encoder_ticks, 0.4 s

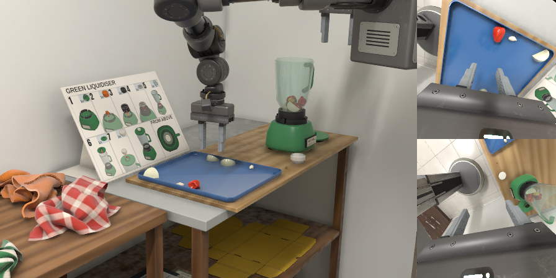R joints 127 -7 -98 120 -60 25 122, 320 40 405, 0 0 -100, 98 17 0, 82. L joints 88 61 -122 115 -59 -15 -95, 389 412 122, 0 0 -100, 82 57 0, 44. Torso joints 929. Camera -840 1143 534, 83 -49 -26, -50 -86 1
3496,1969,935,3415,1370,2337,3430,82,3046,2738,658,3353,1379,1881,966,44,929

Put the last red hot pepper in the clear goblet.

3498,1971,936,3415,1370,2340,3429,82,2959,2822,660,3270,1468,1878,779,44,927
